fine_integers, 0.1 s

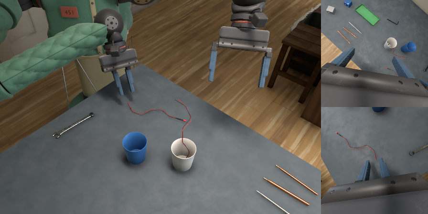R 537 158 54, 50 16 -85, 30 -95 0, 26. L 709 435 218, 58 -19 -79, -31 -95 0, 110. Camera 1211 187 679, -68 8 -73, 12 99 0
53692,15784,5428,-29156,-4521,-8160,2581,70911,43483,21750,28455,-4493,9765,10974

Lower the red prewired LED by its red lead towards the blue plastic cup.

53668,15821,5382,-29163,-4514,-8164,2581,70952,43432,21755,28477,-4524,9752,10974
